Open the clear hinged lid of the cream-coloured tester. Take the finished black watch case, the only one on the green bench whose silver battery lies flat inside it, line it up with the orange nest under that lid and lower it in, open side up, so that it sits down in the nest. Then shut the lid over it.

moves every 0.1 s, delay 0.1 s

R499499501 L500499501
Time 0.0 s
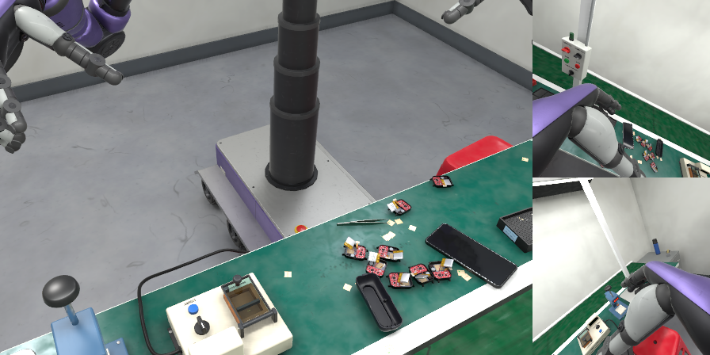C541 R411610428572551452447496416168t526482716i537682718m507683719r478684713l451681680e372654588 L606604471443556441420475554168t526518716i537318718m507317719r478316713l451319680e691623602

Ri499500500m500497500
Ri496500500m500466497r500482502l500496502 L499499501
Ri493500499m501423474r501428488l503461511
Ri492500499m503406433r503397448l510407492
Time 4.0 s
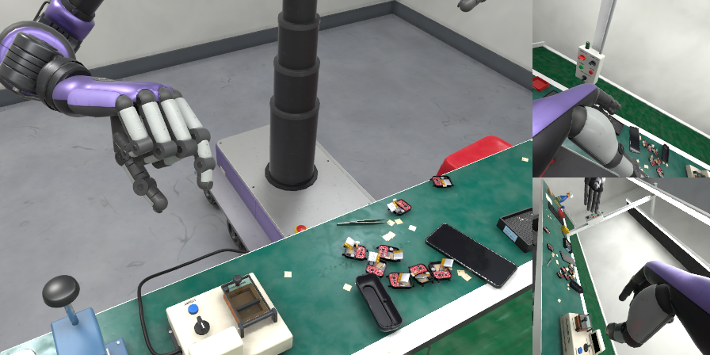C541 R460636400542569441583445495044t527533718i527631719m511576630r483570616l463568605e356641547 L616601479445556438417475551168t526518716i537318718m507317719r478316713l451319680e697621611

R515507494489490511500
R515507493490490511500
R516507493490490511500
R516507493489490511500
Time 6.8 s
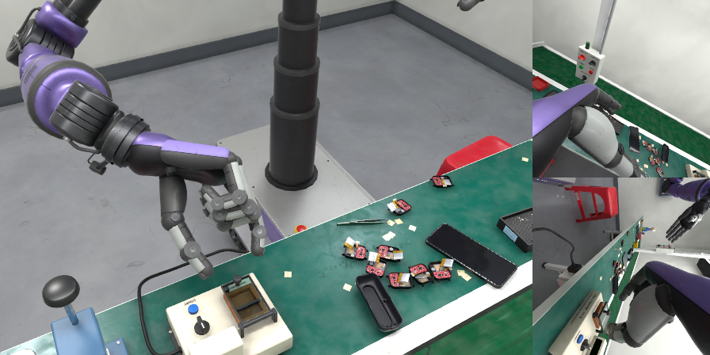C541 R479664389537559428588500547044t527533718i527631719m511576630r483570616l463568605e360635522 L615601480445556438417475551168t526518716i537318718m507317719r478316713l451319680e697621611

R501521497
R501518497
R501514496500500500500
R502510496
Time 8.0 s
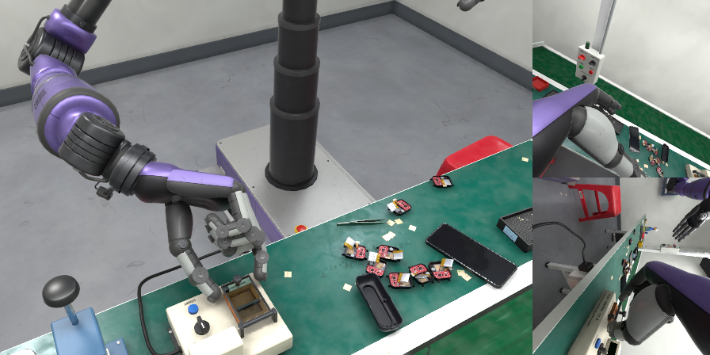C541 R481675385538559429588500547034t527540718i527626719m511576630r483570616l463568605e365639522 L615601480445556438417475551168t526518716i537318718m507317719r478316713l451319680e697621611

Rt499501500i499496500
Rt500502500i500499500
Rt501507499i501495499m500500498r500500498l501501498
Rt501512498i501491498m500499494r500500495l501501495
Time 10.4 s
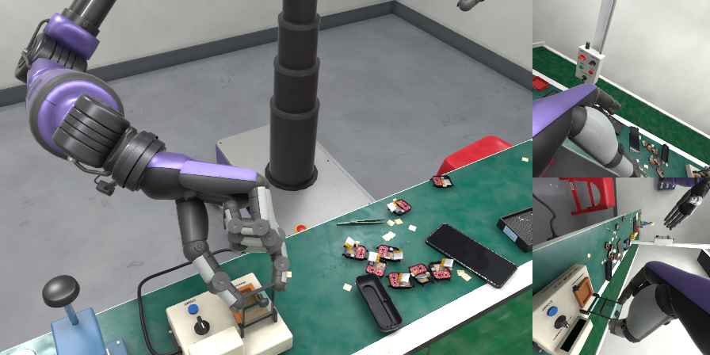C541 R491655366538560429588500547026t526546718i526618719m512579609r482575598l461573589e374632498 L615601480445556438417475551168t526518716i537318718m507317719r478316713l451319680e697621611

R501500499
Rt501511498i501491498
Rt502512497i502490498
hold
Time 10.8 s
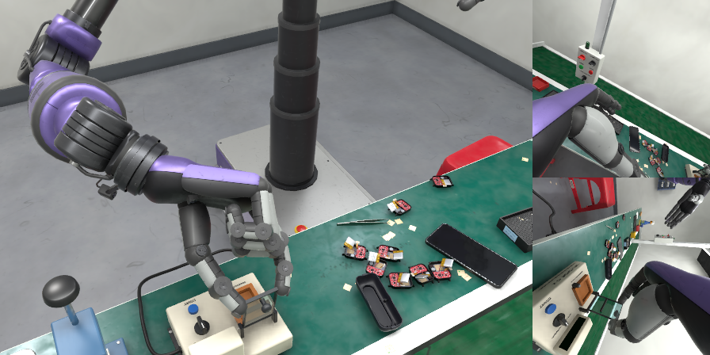C541 R492655364538559429588500547028t526544718i526619719m512579609r482575598l461573589e376632497 L615601480445556438417475551168t526518716i537318718m507317719r478316713l451319680e697621611

Rt502511498i501492499
Rt501498502i499508503m500499503r499500500
Rt500472504i499528504m500498509r500499503l501499502
Rt499453501i499551500m499498515r500498507l501500505
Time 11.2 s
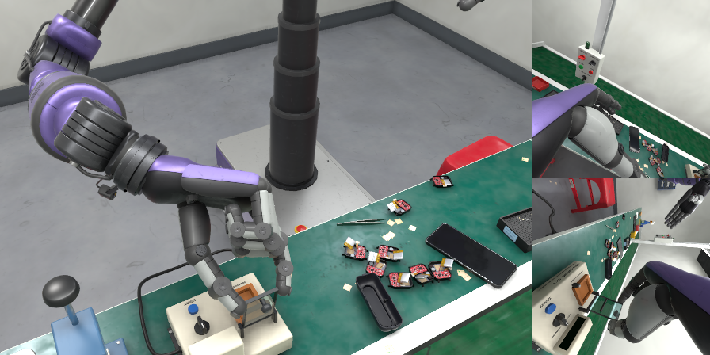C541 R492655364538559429588500547032t526542719i526623721m512578611r482575598l461573589e376633498 L615601480445556438417475551168t526518716i537318718m507317719r478316713l451319680e697621611

Rt500448497i500552495m499499515r500499510l502495508
Rt501466495m499500511r500498507l502494509
Rt501481497i501514497m500500506r500499504l501497509
Rt500492498r500500503
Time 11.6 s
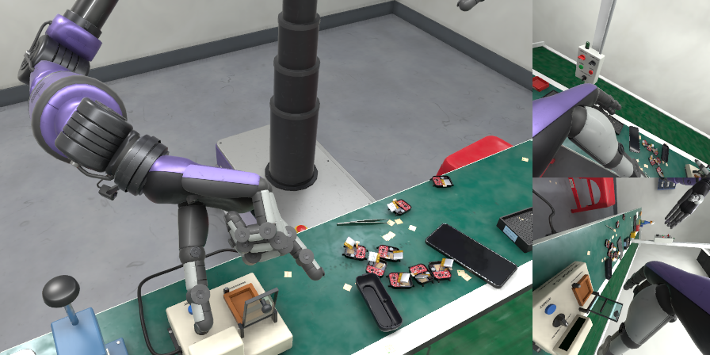C541 R492655364538559429588500547115t527487717i526680718m511576629r482572608l463567599e376633498 L615601480445556438417475551168t526518716i537318718m507317719r478316713l451319680e697621611

Rr500500504l500501504
R499498502t500509502i500489502r500498506l501500502
R497491505t500519502i500481502
R495482508i500483501
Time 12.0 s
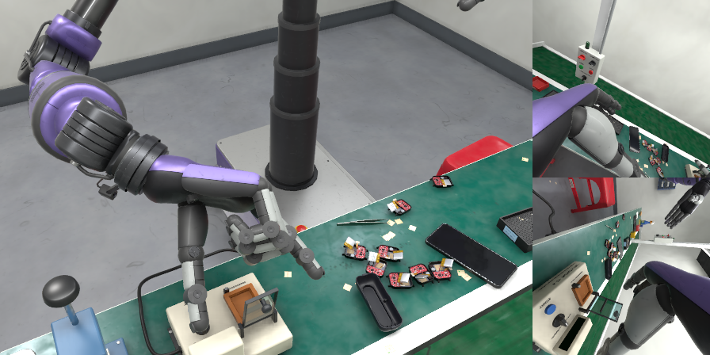C541 R492655365538559429588500547113t527486717i527675719m511576630r483571614l463568604e376633498 L615601480445556438417475551168t526518716i537318718m507317719r478316713l451319680e697621611

R495474512t500511500i500487500
R497471516500499500500t500511500i500487500
R504475521500496500500t500512500i500487500
R513483526501493500500t500511500i500487500
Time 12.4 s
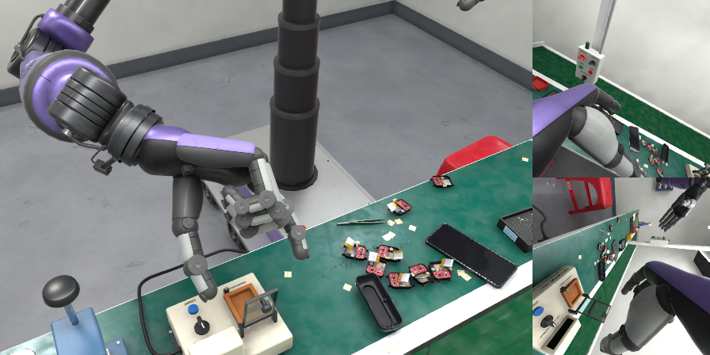C541 R491644370539558428588500548084t527505718i527654719m511576630r483570615l463568604e371629499 L615601480445556438418475551168t526518716i537318718m507317719r478316713l451319680e697621611

R520492528501491500500t500510500i500487500
R524497528500491500500t500510500i500487500
R526500528500491500500t500510500i500488500
R526501527501490499500t500510500i500488495
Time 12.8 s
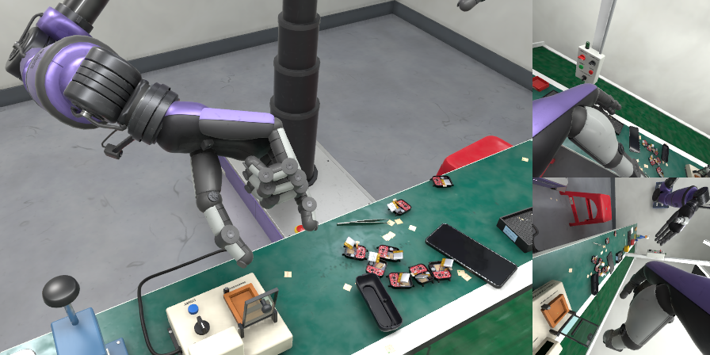C541 R501641382546559434582501558062t527519718i527638719m511576630r483570615l463568604e371629498 L615601480445556438417475551168t526518716i537318718m507317719r478316713l451319680e697621611

R525502526501490499500t500510500i500489488
R525504526501490499500t500510500i502488481
R526504526501490499500t500510493i501496491
R527503526500490499500t500510487i501496491
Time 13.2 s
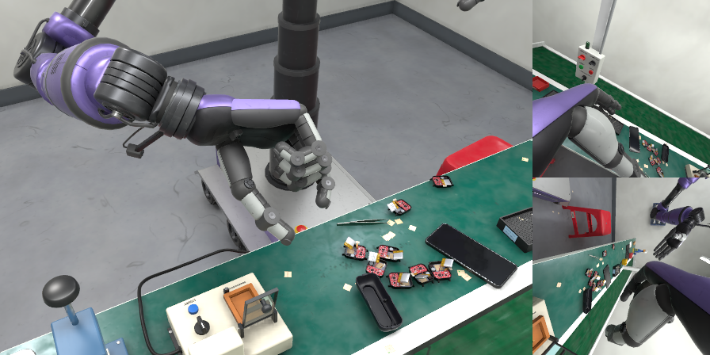C541 R513643394555559441573501569041t527531718i528621703m511576630r483570615l463568604e375631497 L615601480445556438417475551168t526518716i537318718m507317719r478316713l451319680e697621611

R526502526500491500500t501510483
R526503526501491500500t501509488i500498498
R526502526501490499500t501506501i501497498m500500498r500500499l500501499
R525503526501490499500t500500501i500500499m499500500r500500501l501500500
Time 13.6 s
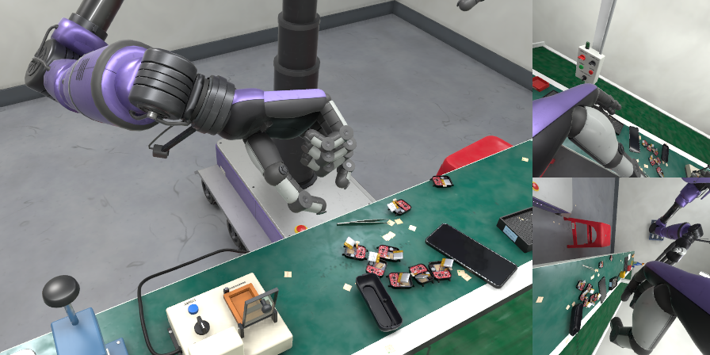C541 R525644406563559449562501578027t528545701i528619699m511576630r483570615l463568604e381633494 L615601480445556438417475551168t526518716i537318718m507317719r478316713l451319680e697621611

R526503525501491499500t500500495i500501500m500500501
R526503525501491500500t500501495i500498499m500500499r500500499l501500499
R526503525500491500500t500499498i499500500m501500500r500501500l500501500
R526502526501490499500t500500499r500501500l500500501
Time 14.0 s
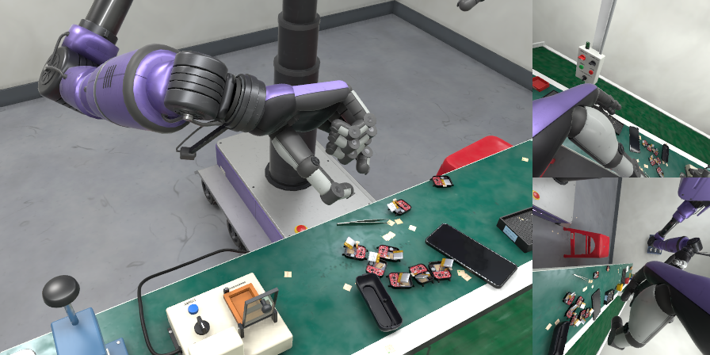C541 R538646417569559458551501586025t528545699i529618698m511576629r483570615l463568604e388636491 L615601480445556438417475551168t526518716i537318718m507317719r478316713l451319680e697621611

R526503526501490499500i500501500m500500501r500500501l500500501
R526502525500491500500
R526503525501491500500t501501498
R527502526501491500500
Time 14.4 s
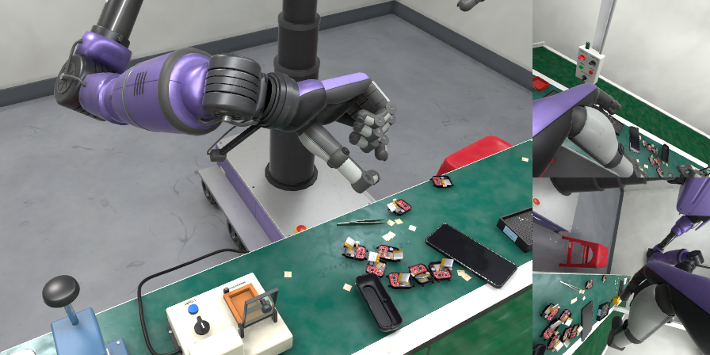C541 R550648429574559468539501592026t528545697i529619697m511576630r483571616l463568605e397638488 L615601480445556438417475551168t526518716i537318718m507317719r478316713l451319680e697621611

R526503525500491500500
R527502525500491499500
R526502525501491499500
R526502525501491500500
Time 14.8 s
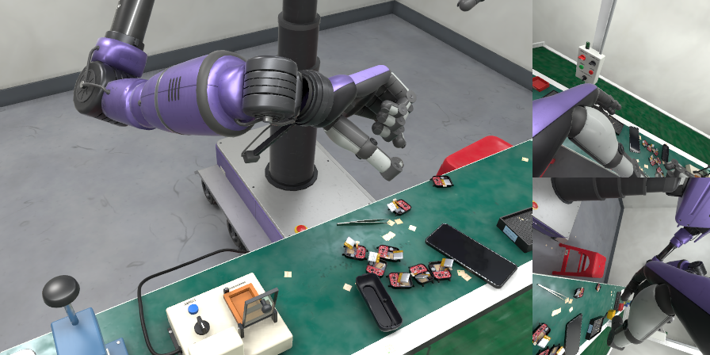C541 R562649440578558479525501597025t529545696i529619697m511576630r483571616l462568604e408640485 L615601480445556438417475551168t526518716i537318718m507317719r478316713l451319680e697621611

R527503526500491500500
R527503526500491500500
R527503526500491500500
R527503524500492500500
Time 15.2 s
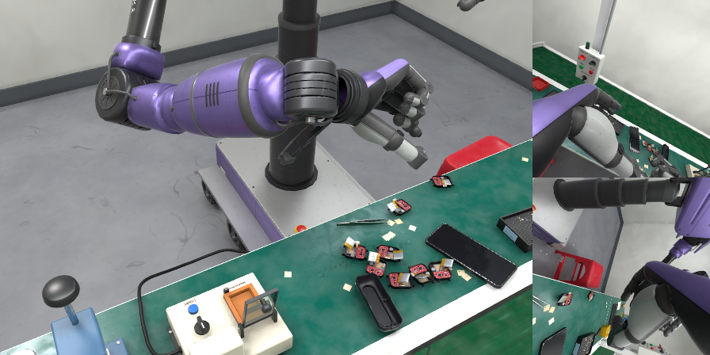C541 R575651452580559491511500599025t529545696i529619697m511576630r483571616l462568604e420642482 L615601480445556438417475551168t526518716i537318718m507317719r478316713l451319680e697621611

R526507525501492500500
R526509524501492500500
R523515522500492500500
R519521519500494500500
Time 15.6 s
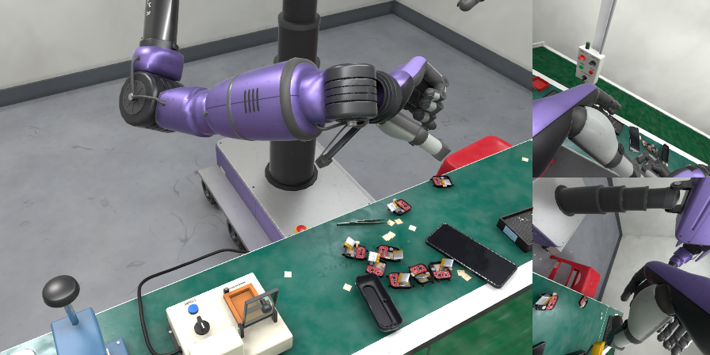C541 R586655463581559502498500600025t529545696i529619697m511576630r483571616l462568604e433643481 L615601480445556438417475551168t526518716i537318718m507317719r478316713l451319680e697621611

R511526512500497500500
R503527505
R499524500
R498519500
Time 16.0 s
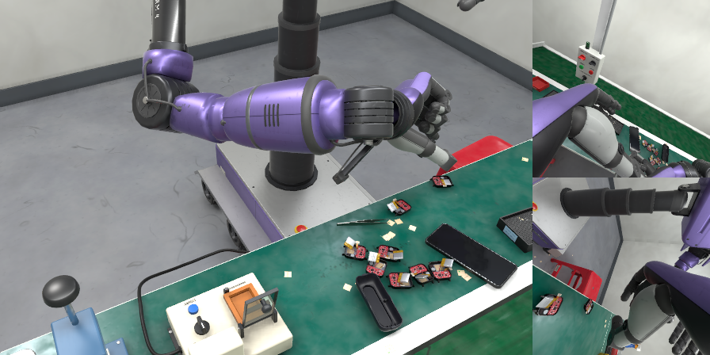C541 R591666467581559506493500600025t529545696i529619697m511576630r483571616l462568604e439646483 L615601480445556438417475551168t526518716i537318718m507317719r478316713l451319680e697621611

R499510501
R499502501
hold
R499499501
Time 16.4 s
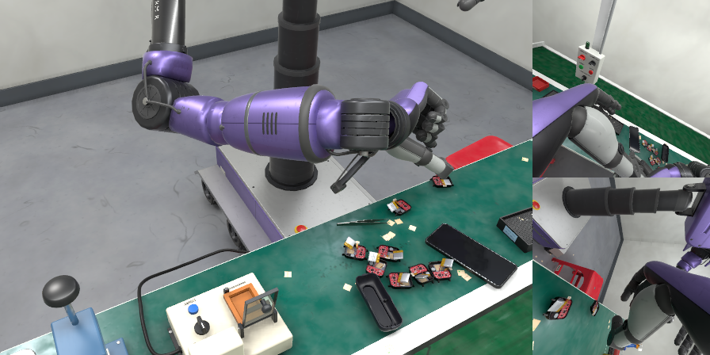C541 R591670467581558506494499600025t529545696i529619697m511576630r483571616l463568604e438647485 L615601480445556438417475551168t526518716i537318718m507317719r478316713l451319680e697621611

R500500501
R501505501
R503511501
R505517501
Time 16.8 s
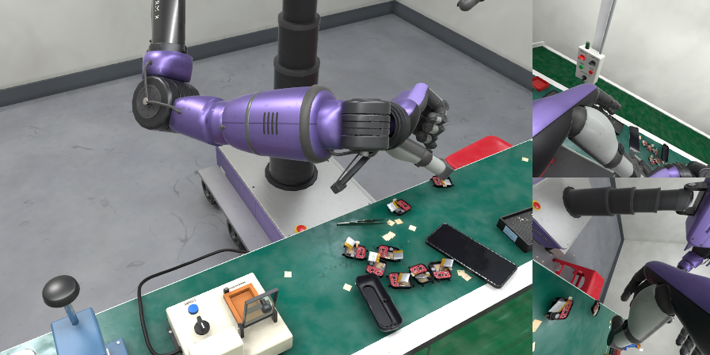C541 R591672467581559505494500600025t529545696i529619697m511576630r483571616l463568604e438647485 L615601480445556438417475551168t526518716i537318718m507317719r478316713l451319680e697621611

R506520501
R505519502499500500500
R504516502
R503513502
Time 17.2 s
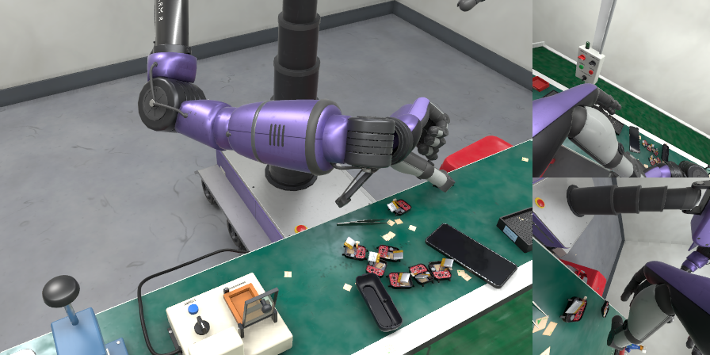C541 R594681467581559506493500600025t529545696i529619697m511576630r483571616l463568604e441649487 L615601480445556438417475551168t526518716i537318718m507317719r478316713l451319680e697621611

R502510502
R501505501
hold
hold
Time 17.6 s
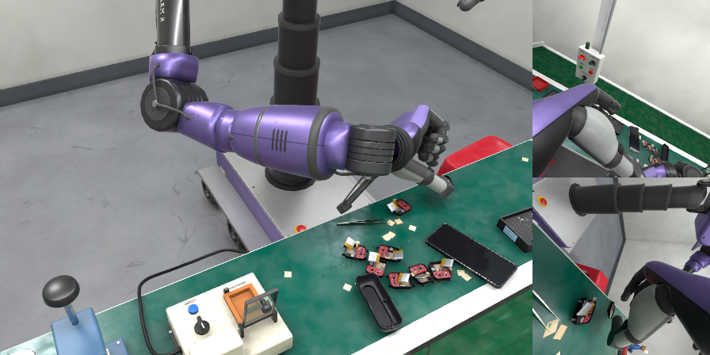C541 R595684467581559506493500600025t529545696i529619697m511576630r483571616l463568604e442650488 L615601480445556438417475551168t526518716i537318718m507317719r478316713l451319680e697621611

hold
hold
R500503500
R500506499500499500500
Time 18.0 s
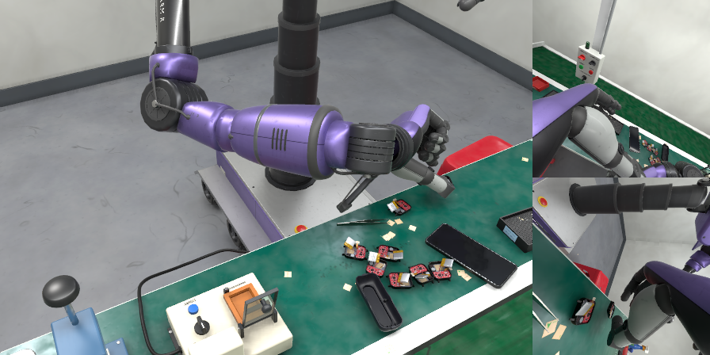C541 R595684467581559505493500600025t529545696i529619697m511576630r483571616l462568604e442650488 L615601480445556438417475551168t526518716i537318718m507317719r478316713l451319680e697621611

R500507499
R500505500
R499504502
hold
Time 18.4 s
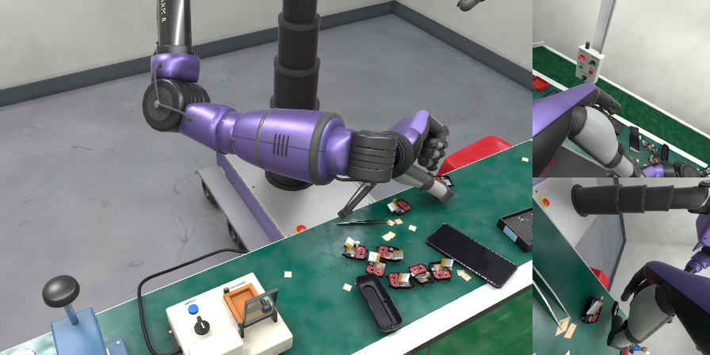C541 R595688467581559506492500600025t529545696i529619697m511576630r483571616l463568604e443650488 L615601480445556438417475551168t526518716i537318718m507317719r478316713l451319680e697621611

R499500501
hold
hold
hold
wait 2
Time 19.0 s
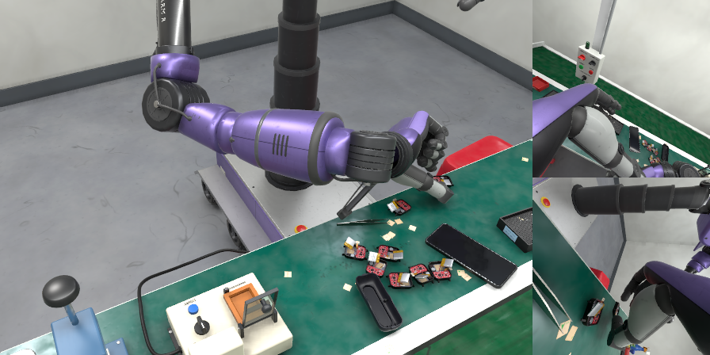C541 R595688467581559506493500600025t529545696i529619697m511576630r483571616l463568604e443650489 L615601480445556438417475551168t526518716i537318718m507317719r478316713l451319680e697621611

R500499500
hold
hold
hold
Rt500504500i500496501
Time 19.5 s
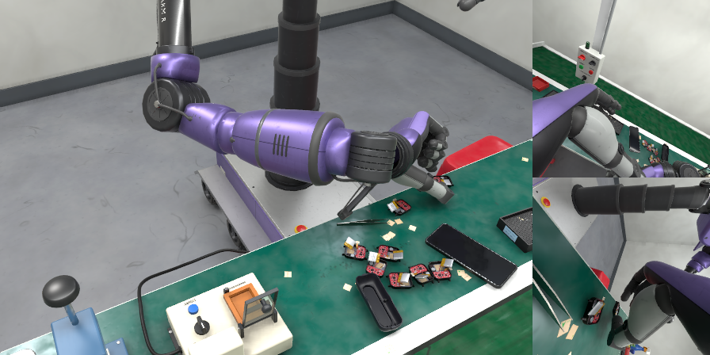C541 R595688467581559506492500600025t529545696i529619697m511576630r483571616l463568604e443650489 L615601480445556438417475551168t526518716i537318718m507317719r478316713l451319680e697621611

R500499502500501500500
Ri500495500
Rt501505500i501494500
Rt501506500i501494500
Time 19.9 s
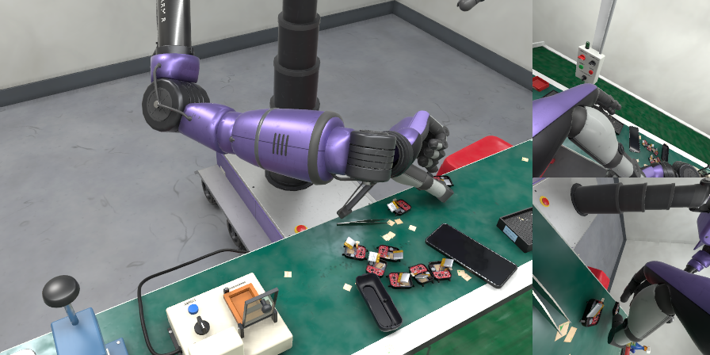C541 R595688467581559505493500600020t529549696i529615698m511576629r483571616l463568604e443651489 L615601480445556438417475551168t526518716i537318718m507317719r478316713l451319680e697621611

Rt500505500i501494500
Ri501494500
Rt499502500i500494500
Rt500502500i500494500
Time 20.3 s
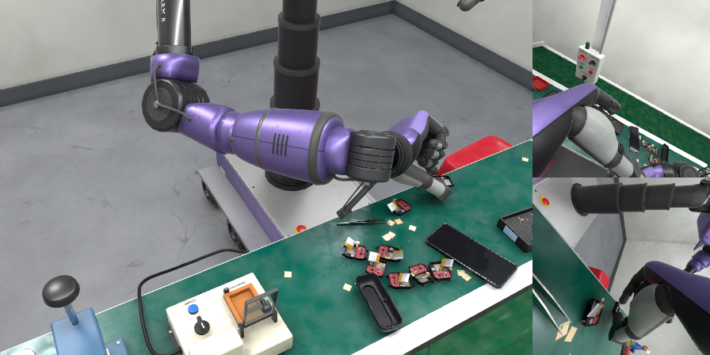C541 R595688467581559505493500600010t529555696i531607699m511576629r483571616l463568604e442651489 L615601480445556438417475551168t526518716i537318718m507317719r478316713l451319680e697621611

Rt500503500i500494500
Rt500500499i500497498
Rt501503498i501495497m500500497r500500497l501500497
Rt501506497i502492495m500499494r500500495l501501495
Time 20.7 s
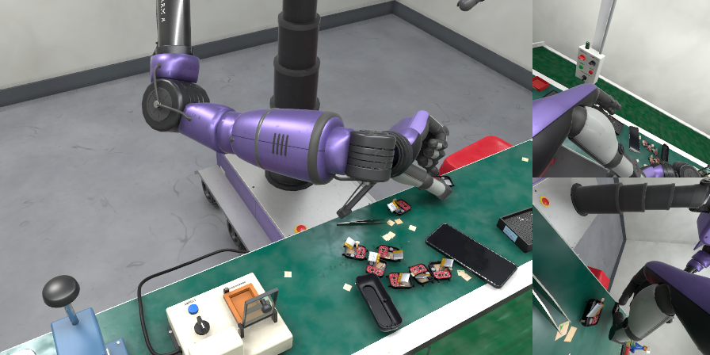C541 R595688467581559505493500600009t529555696i530605699m511576629r483571616l463568604e442651489 L615601480445556438417475551168t526518716i537318718m507317719r478316713l451319680e697621611

Rt501508497r500500495l502501495
Rt501510497i502490496m500500494r500500495l501501496
Rm500500494r500501495l501501496
Rm500500494r500501495l501501496
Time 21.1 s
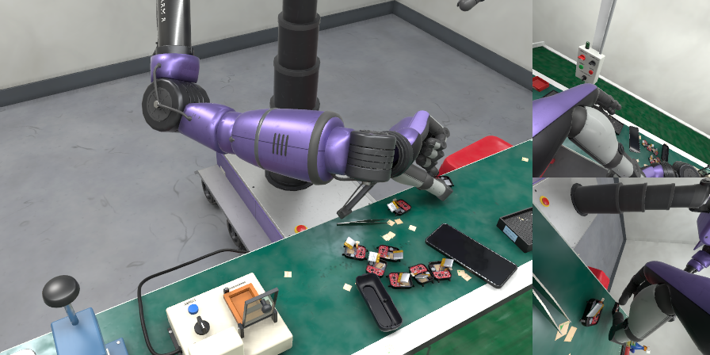C541 R595688467581559505493500600009t529554696i531605699m511575622r483570609l463570598e443651489 L615601480445556438417475551168t526518716i537318718m507317719r478316713l451319680e697621611

Rm500500495r499501495l500501496
R499498501m500500495r499501495l500501496
R499492501m500501495r499501495l500501496
R500484501m500501496r500501496l500501496
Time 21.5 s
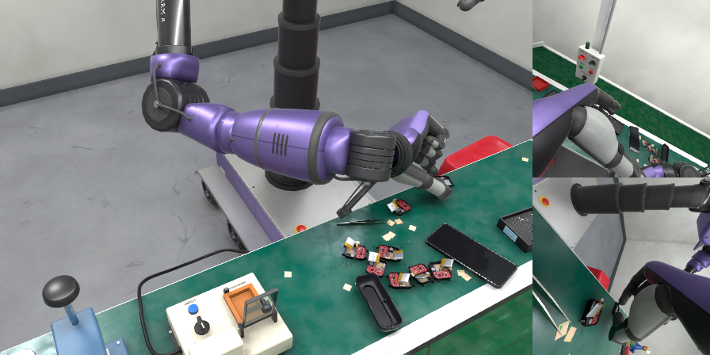C541 R595688467581559505493500600009t529555696i531605699m511575615r483571603l462571593e442651489 L615601480445556438417475551168t526518716i537318718m507317719r478316713l451319680e697621611

R500476500m500502497r500502497l500501497
R500470501e508489487
R499464500m500502498r499502498l500501499
R497458499500500500500r499502498
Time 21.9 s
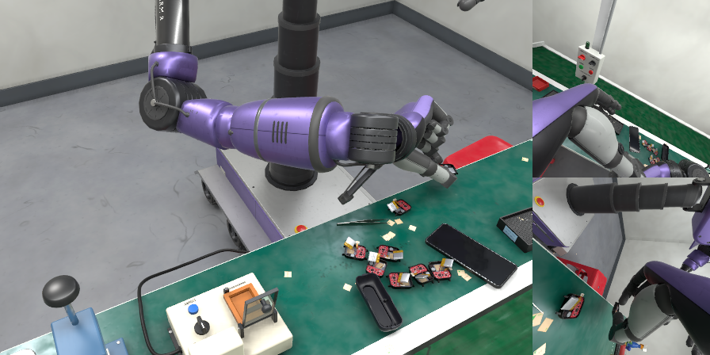C541 R595677467581559505494500600010t529555696i531605699m511578611r483573599l462573590e442648486 L615601480445556438418475551168t526518716i537318718m507317719r478316713l451319680e697621611

R488456493500503499500r499502498
R479460487501505499500
R471471480501507499500
R467482476501509499500
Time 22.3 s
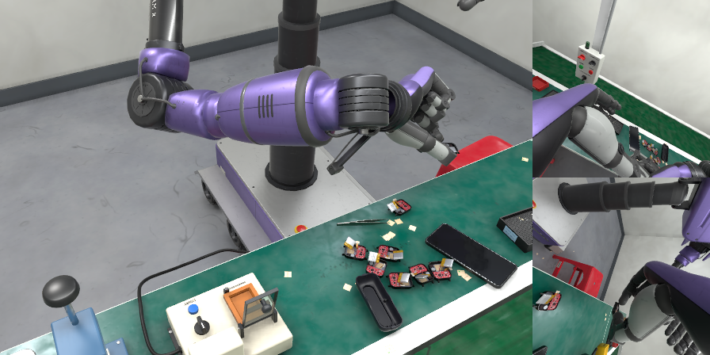C541 R589659462580560499501501600011t529555696i531605699m511579610r482575598l461573589e437644482 L615601480445556438418475551168t526518716i537318718m507317719r478316713l451319680e697621612

R465492476501510498500
R464497476501510498500
R465499476500510499500
R465499476500510499500
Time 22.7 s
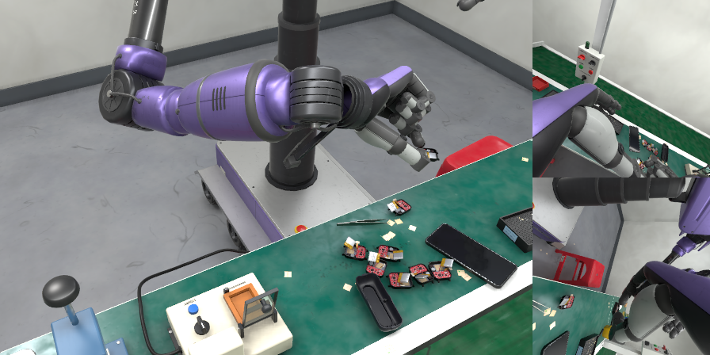C541 R574655451580559487516500599011t529555696i531605699m511579610r482575598l461573589e421644484 L615601480445556438418475551168t526518716i537318718m507317719r478316713l451319680e697621612

R466499476500510500500
R465500476500511500500
R465500476500511500500
R465499476500510500500
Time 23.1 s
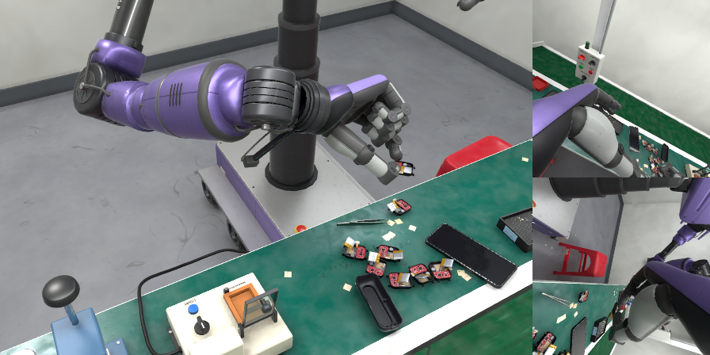C541 R559655439577559474532500595011t529555696i531605699m511579610r482575598l461573589e406643489 L615601480445556438418475551168t526518716i537318718m507317719r478316713l451319680e697621611

R466498475500510500500
R466499475499511500500
R466500476499511500500
R466499477499511500500
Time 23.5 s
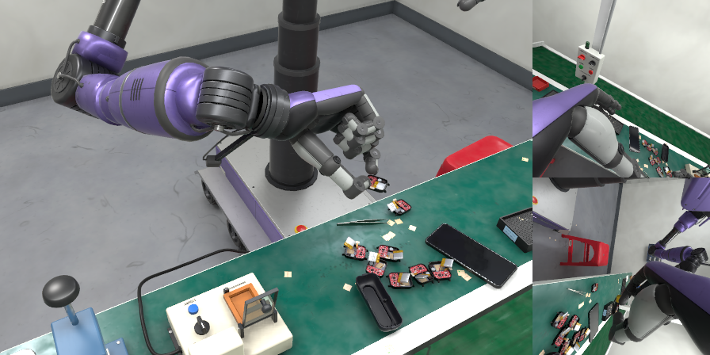C541 R544655428572559462547499588011t529555696i531605699m511579610r482575598l461573589e393641494 L615601480445556438418475551168t526518716i537318718m507317719r478316713l451319680e697621611

R466499476499511500500
R466499476500511501500
R466499476500511501500
R467498476499511500500
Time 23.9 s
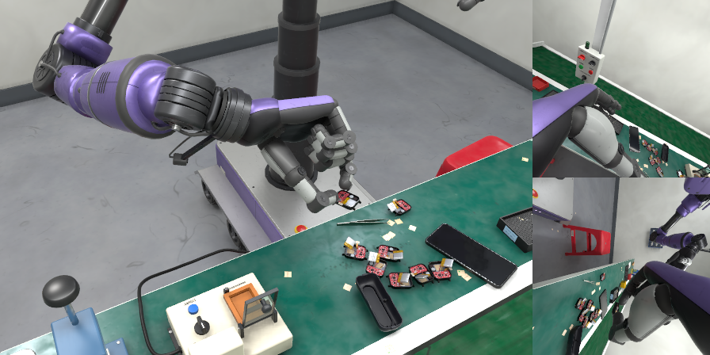C541 R529654416565559452561499580011t529555696i531605699m511579610r482575598l461573589e381639500 L615601480445556438418475551168t526518716i537318718m507317719r478316713l451319680e697621611

R467498476499511500500
R467499476499511501500
R467499476499511501500
R467499476499511501500
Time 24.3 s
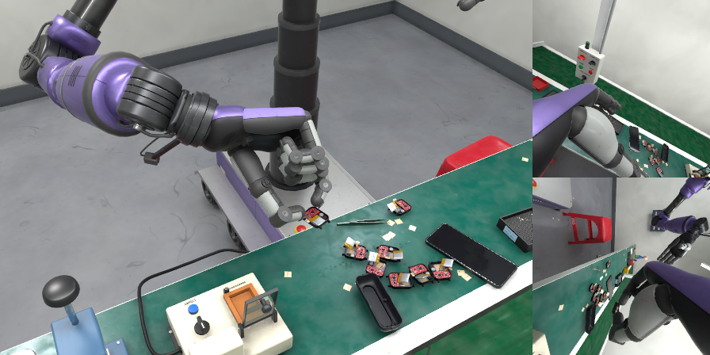C541 R514654405556559442572499569011t529555696i531605699m511579610r482575598l461573589e373636505 L615601480445556438418475551168t526518716i537318718m507317719r478316713l451319680e697621611

R466499475499511501500
R466500475499511501500
R467504474499512501500
R467510473499511501500
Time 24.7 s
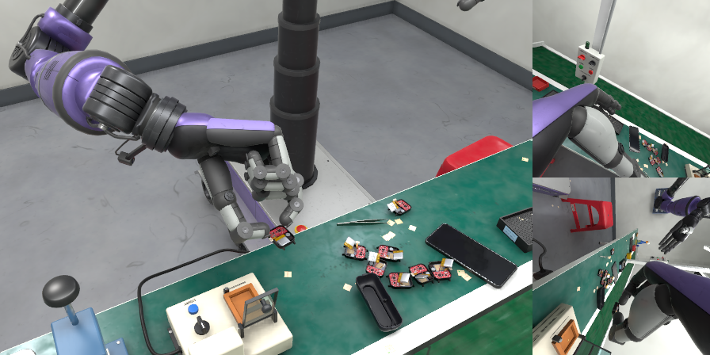C541 R498654393546559434582499557011t529555696i531605699m511579610r482575598l461573589e367633509 L615601480445556438418475551168t526518716i537318718m507317719r478316713l451319680e697621611

R472518475499509500500
R478525478499506500500
R487529484500504501500
R493528488
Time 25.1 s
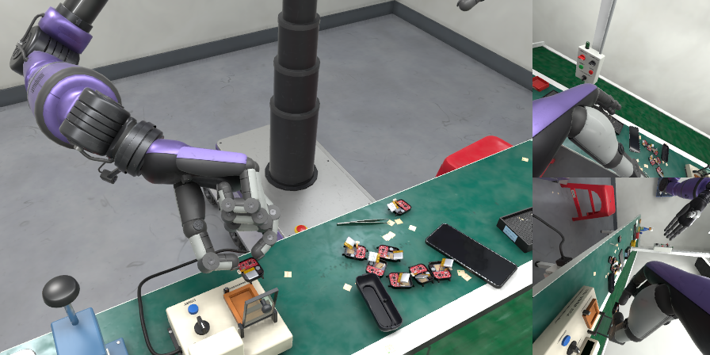C541 R487662382540559429588499548011t529555696i531605699m511579610r482575598l461573589e365635513 L615601480445556438417475551168t526518716i537318718m507317719r478316713l451319680e697621611

R496523493
R497516495
R498508498499501501500
hold
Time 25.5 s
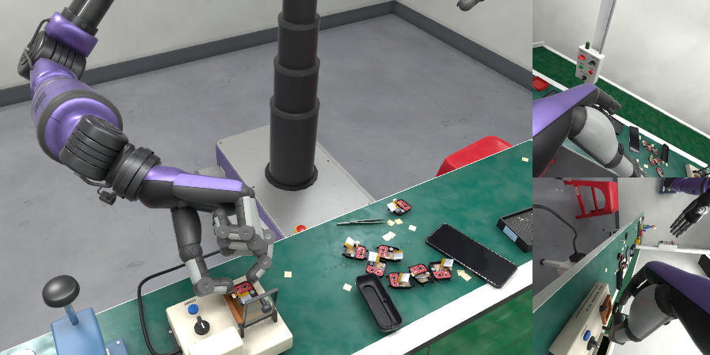C541 R485672378539559429588499547011t529555696i531605699m511579610r482575598l461573589e368638513 L615601480445556438417475551168t526518716i537318718m507317719r478316713l451319680e697621611

R500499502
hold
hold
hold
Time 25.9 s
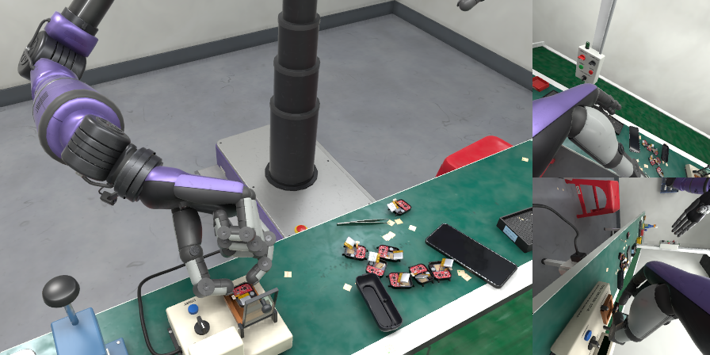C541 R485672378538559428589500547011t529555696i531605699m511579610r482575598l461573589e368638513 L615601480445556438417475551168t526518716i537318718m507317719r478316713l451319680e697621611

R500500501
R500501500
R500503500
R499504500
R499504501
